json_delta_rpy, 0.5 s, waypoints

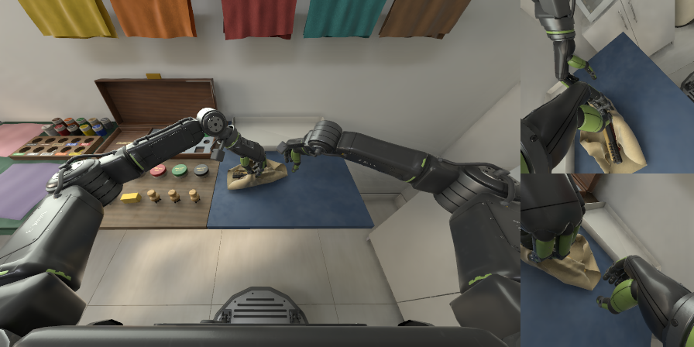R 543 -113 875, 1 1 -100, 96 26 1, 34, tips 15 23 125, 21 72 125, 4 72 125, -12 72 121, -28 74 109. L 494 23 881, 0 1 -100, -9 100 1, 0, tips 15 -45 122, 21 -57 125, 4 -54 124, -13 -51 122, -27 -53 109. Base. Head 0 49. Camera 102 0 1329, 66 0 -75, 0 -100 0

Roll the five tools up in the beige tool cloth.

{"right": {"position": {"x": -0.1, "y": 0.2, "z": 0.0}, "grip": 0.36, "thumb": {"thumb_x": -0.1, "thumb_y": -0.2, "thumb_z": 0.0}, "index": {"index_x": 0.0, "index_y": 0.1, "index_z": 0.0}, "middle": {"middle_x": 0.0, "middle_y": 0.1, "middle_z": 0.0}, "ring": {"ring_x": 0.0, "ring_y": 0.1, "ring_z": 0.0}, "little": {"little_x": 0.1, "little_y": 0.1, "little_z": 0.0}}, "left": {"position": {"x": 11.5, "y": -0.9, "z": 13.7}, "rotation": {"roll": 0.0, "pitch": -0.1, "yaw": 0.0}, "thumb": {"thumb_x": 2.1, "thumb_y": -9.0, "thumb_z": -3.4}, "index": {"index_x": -0.4, "index_y": 9.4, "index_z": -3.2}, "middle": {"middle_x": 0.1, "middle_y": 1.6, "middle_z": -0.7}, "ring": {"ring_x": 0.0, "ring_y": -0.5, "ring_z": 0.0}, "little": {"little_x": 0.1, "little_y": 0.0, "little_z": 0.0}}}
